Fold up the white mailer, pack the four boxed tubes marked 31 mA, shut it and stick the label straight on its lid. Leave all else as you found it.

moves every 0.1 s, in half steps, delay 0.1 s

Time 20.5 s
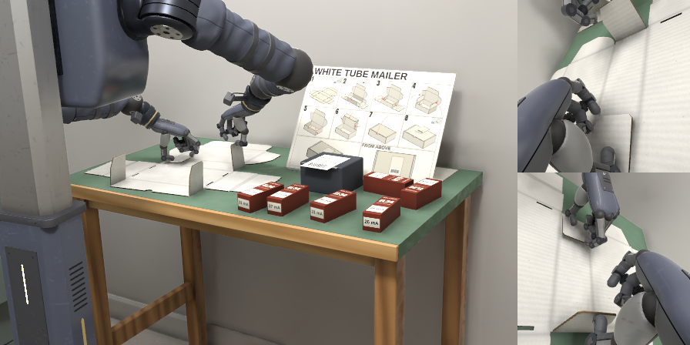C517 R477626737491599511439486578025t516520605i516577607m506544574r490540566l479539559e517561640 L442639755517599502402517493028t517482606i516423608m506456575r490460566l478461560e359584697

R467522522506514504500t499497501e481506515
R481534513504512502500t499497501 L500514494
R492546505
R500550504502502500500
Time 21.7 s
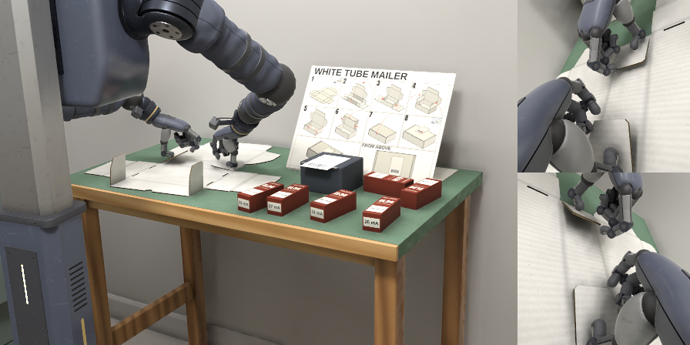C517 R472639739491598515446483582027t516518606i516577607m506544574r490540566l479539559e508568642 L442635754517599501402517494029t518484607i516423608m506456575r490460566l478461560e358584698

R508444499 L453458509500500502500t499499500
R519440487e543464487 L430476500500500506500
R534456462498496500500t500501500 L430492467499500510500
R542476437498492500500 L448502437499502510500
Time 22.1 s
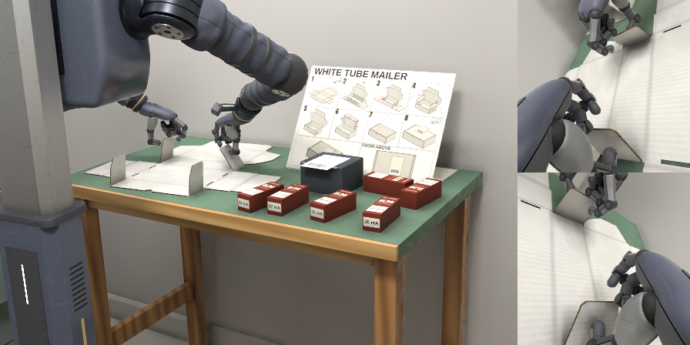C517 R476628736491599514445483581028t516517607i516577607m506544574r490540566l479539559e518561639 L429627754513599501401513493029t517483607i516423608m506456575r490460566l478461560e345582697

R526492413498490498500 L481514417499502510500
R504496402498490498500 L512524411499500510500
R518498405496490500500 L529536416497500510500
R547498415496492500500e543480429 L531546430497500510500
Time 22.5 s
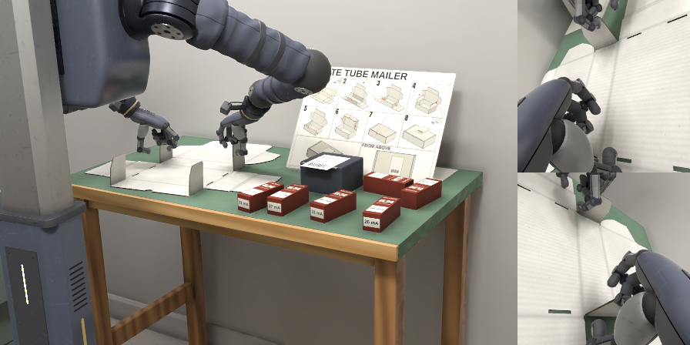C517 R479627719491599513439484578028t516518607i516577607m506544574r490540566l479539559e526559627 L428631738507600501400507494029t517483607i516423608m506456575r490460566l478461560e338585691

R567498422496492498500 L519556457499500508500
R573498424496490498500 L507558482499500508500
R571500426496490500500 L496548494
R564508434498490500500 L494532498500500502500
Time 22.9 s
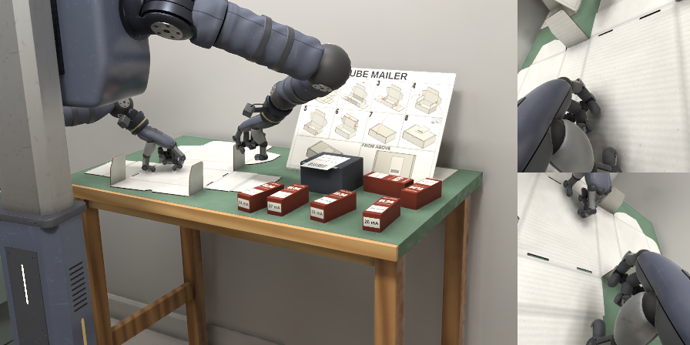C517 R495626700492599510434487574028t516518607i516577607m506544574r490540566l479539559e536554608 L431641730501600500400501494028t517483607i516424607m506456575r490460566l478461560e341589687

R543536457496490498500 L492532496t499500500
R523556481496490498500
R508544499 Li500501501
hold
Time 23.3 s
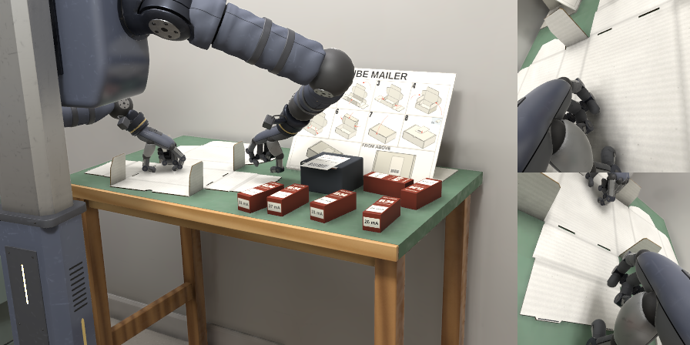C517 R501633693492599508429489570028t516518607i516577607m506544574r490540566l479539559e535557603 L431642730501600501400501493027t516482606i516423607m506456575r490460566l478461560e341589687

hold
Lt501502501i500502502
hold
hold
R502502506 Lt501502501
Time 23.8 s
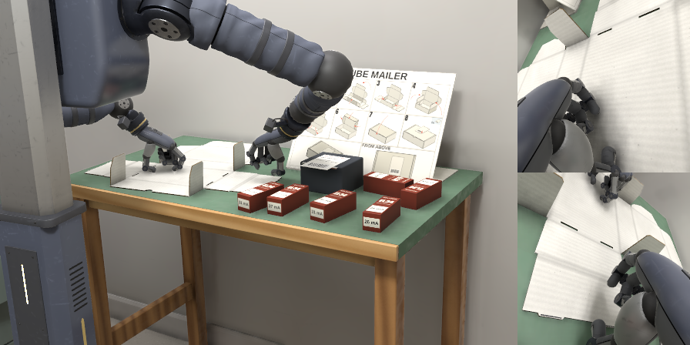C517 R501634693493599508429489570028t516518607i516577607m506544574r490540566l479539559e535558604 L431642730501600501400501493028t516482606i516423607m506456575r490460566l478461560e341589687

R501504508
R501504508
L492532497t501502501
hold
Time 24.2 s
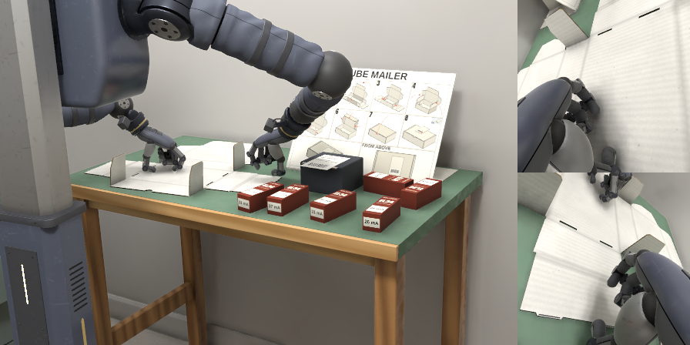C517 R502634694493599508429489570028t516518607i516577607m506544574r490540566l479539559e535558604 L431642730501600501400501494028t516482606i516423607m506456575r490460566l478461560e341589687

Li500502502
R500508504
R498528504 Lt501503501
R496542502498502500500e491514509
R496538502 L492532497
R496522506
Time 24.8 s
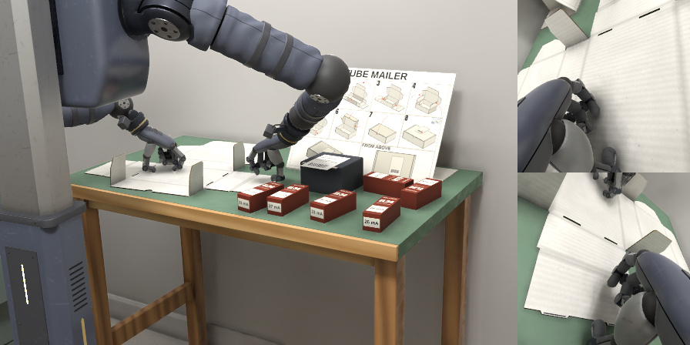C517 R501639693493599508429489570028t516518607i516577607m506544574r490540566l479539559e533560605 L431642730501600501400501494028t516483606i516424607m506456575r490460566l478461560e341589687

R491510509
R489504511 Li500501502
R485504511
R483500511 Lt502502500i500500502
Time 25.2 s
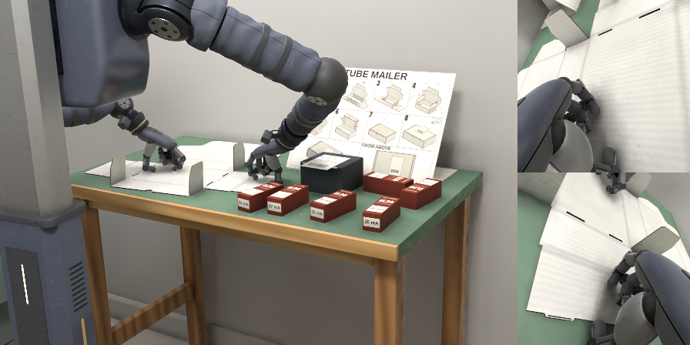C517 R500641694493599508430490570028t516517607i516577607m506544574r490540566l479539559e532561607 L431641730501600501400501494028t516483607i516424607m506456575r490460566l478461560e341589687

R483494511
R485484511t501502499
R483472511t502504498
R479464513502500502500t502505497
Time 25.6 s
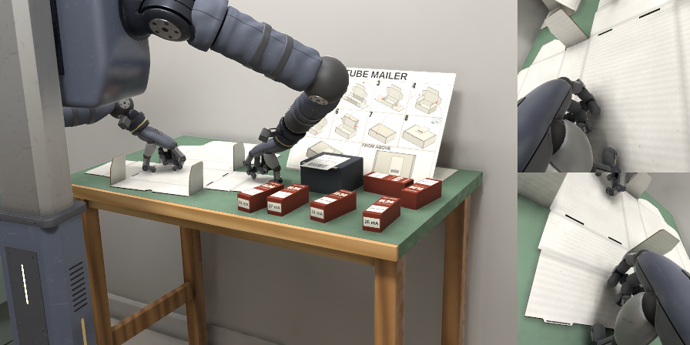C517 R499639695493599507430490570031t514514608i516577607m506544574r490540566l479539559e533559607 L431641730501600501400501494028t516483606i516424607m506456575r490460566l478461560e341589687

R473460516504500504500 Li499499502
R465460520507498510500t503506496
R457466521515488519500t503507496 Lt502501500
R449476521518476525500t503507496
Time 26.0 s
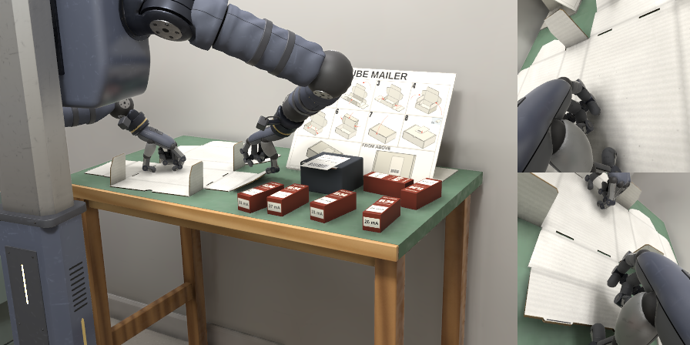C517 R497631696491599510429486570031t515514608i516577607m506544574r490540566l479539559e535557605 L431641730501600501400501494028t516483606i516424607m506456575r490460566l478461560e341589687

R443490520520466529500t502506497
R449508517518462527500 Li499499502
R472540506509460517500t501499500e465542540
R494546500502464504500t500498500e473522548 Lt502502501
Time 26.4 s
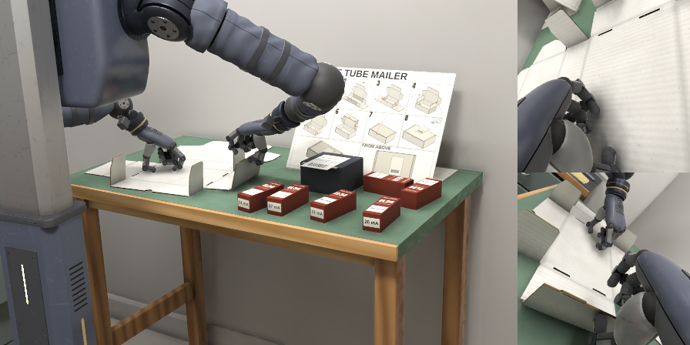C517 R486627699468593519419463546023t518522604i516577607m506544574r490540566l479539559e528567610 L431642730501600501400502494028t516482606i516423607m506456575r490460566l478461560e341589687

R498544498498474496500t500497500
R496526502497482492500t499497501 L492532497
R490494505495486490500t499497501
R479466513493488484500t499497500
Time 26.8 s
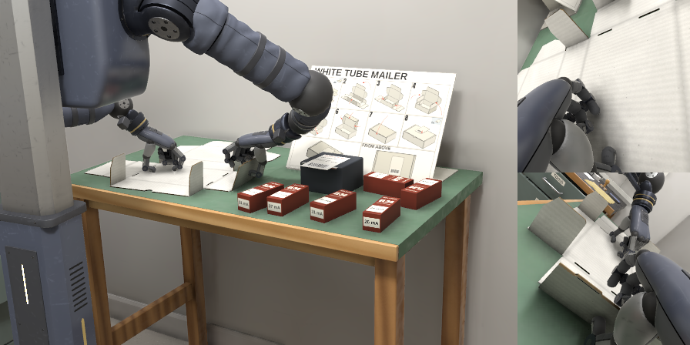C517 R485634698468594512411466531026t518519606i516577607m506544574r490540566l479539559e526567616 L431642730501600501400501494028t516482606i516423607m506456575r490460566l478461560e341589687

R463448522490494473500t499498500
R446446531486498461500t498498500 L492532497
R433456538483500447500e501432582
R425470541480500437500t498500499
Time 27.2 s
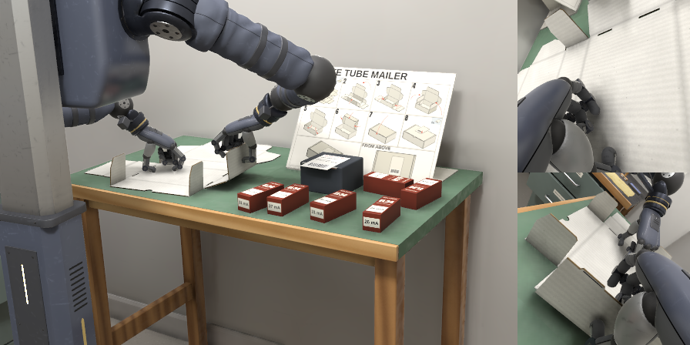C517 R479625700485599504405485529029t517516607i516577607m506544574r490540566l479539559e528560622 L431642730501600501400501494028t516483606i516424607m506456575r490460566l478461560e341589687

R421488545480500433500
R425504543480500437500t497503498
R442516536485500447500t496505498 Lt503502500
R462520526490500463500m500498499
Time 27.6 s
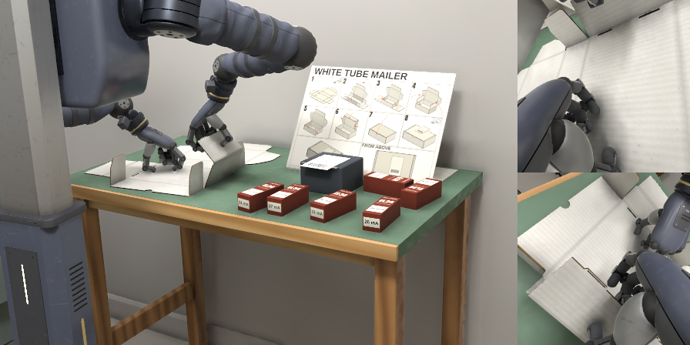C517 R466621707532594490410534527033t518513608i516577607m506545575r490540566l479539559e518548647 L431642730501600501400501494028t516482606i516424607m506456575r490460566l478461560e341589687

R487516513497500486500t495506497
R514506499503500510500t495506497m500497499
R549494481510500535500t495507497 Lt503503501
R574482467517502551500t495506497e605510388
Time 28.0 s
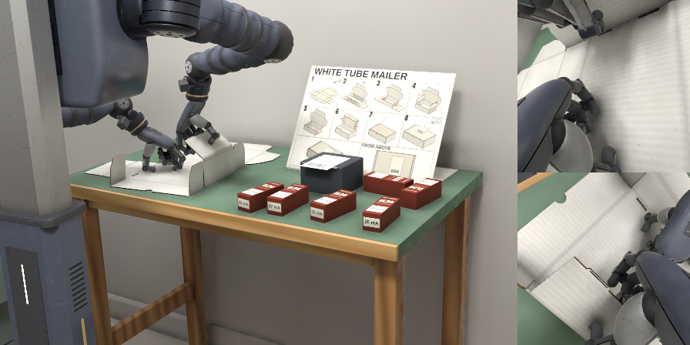C517 R463620709542590487414544526030t517516607i516577607m506545573r490540566l479539559e515547650 L431642730501600501400502494028t516482606i516423607m506456575r490460566l478461560e341589687

R586472463519506555500
R582460469515510547500m500499501
R566452478510514529500t501497501m500501501
R545454485505512514500t503496502
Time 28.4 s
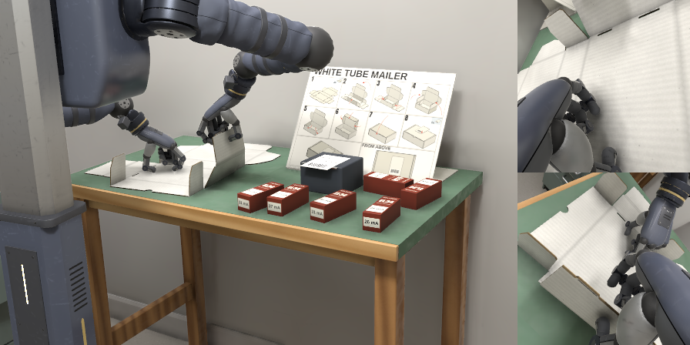C517 R478613702509600498407509534023t513522605i516577607m506542574r490540566l479539559e532548627 L431642730501600501400501494028t516483606i516424607m506456575r490460566l478461560e341589687

R522474495 Li499498503
R508494503498502502500 Lt502503501
hold
hold
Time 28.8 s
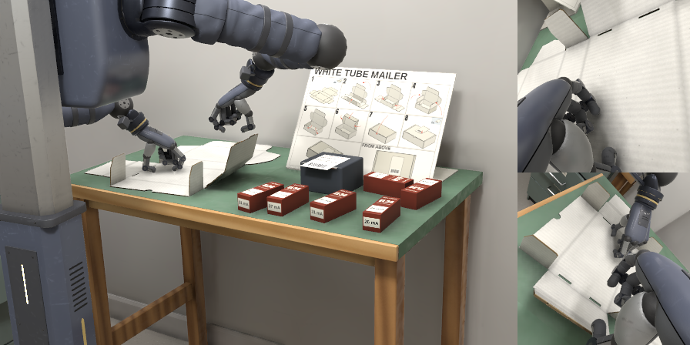C517 R482608700504600499408505538027t516518606i516577607m506543574r490540566l479539559e534546623 L431641730501600501400501494028t516483606i516424608m506456575r490460566l478461560e341589687

R500502504
Ri500498500
R487502485506502496500t501505500i501495500
R468504460515506491500
R454504437519508487500i501495500 Li499497502
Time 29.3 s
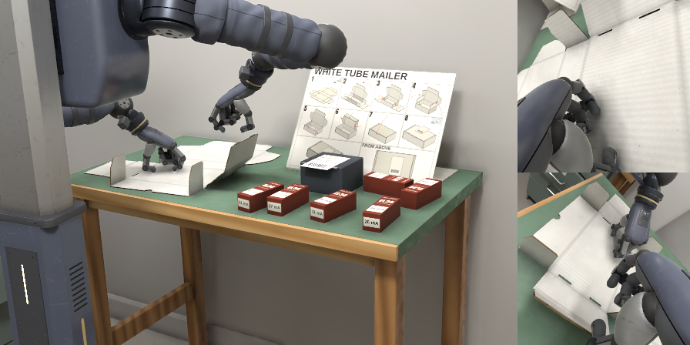C517 R480608697507600502408505540023t516520607i517573608m506543574r490540566l479539559e536546619 L431641730501600501400501494028t516483606i516424608m506456575r490460566l478461560e341589687

R443502426521508487500i500495500e519494447 Lt502502501
R432512432521508489500t500501500i500495500 L494520498
R423526445521508489500t499496500i500495500 L498500498
R428546465521508489500i500495500 L508480493
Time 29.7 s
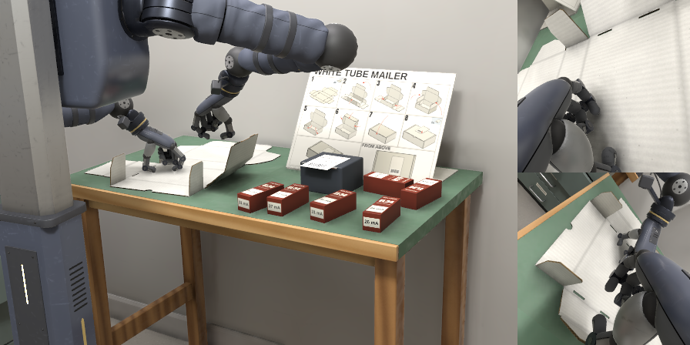C517 R469609684515598515411507545018t517523607i517568608m506543574r490540566l479539559e538546612 L431641730501600501400501494028t516482607i516423608m506456575r490460566l478461560e341589687

R439566480519508491500i501495500 L523460485t500501500
R461576489512504495500t500499500i501495500 L541458479t498499499i500501499
R486574495i500495500 L556476469t498498499
R500552500502500498500i500495500 L564500466500502500500i500502498
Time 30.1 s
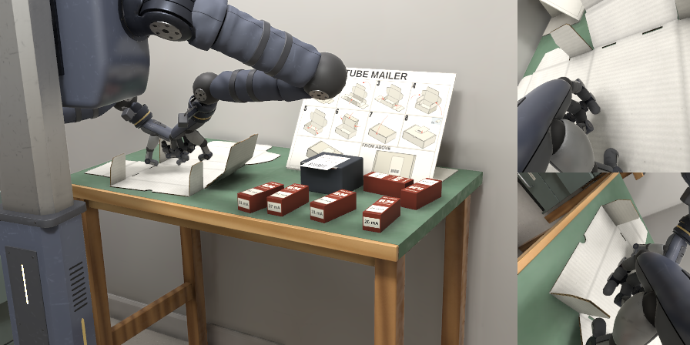C517 R457622679522594526414506550019t516519607i518562608m506543574r490540566l479539559e532561611 L435635727500600500400500494031t517484607i516422609m506456575r490460566l478461560e343589688

Ri500495500 L560518468i500501499
R500504502i501495500 L539532478
Ri501495500 L515542489
Ri501495500 L498544494
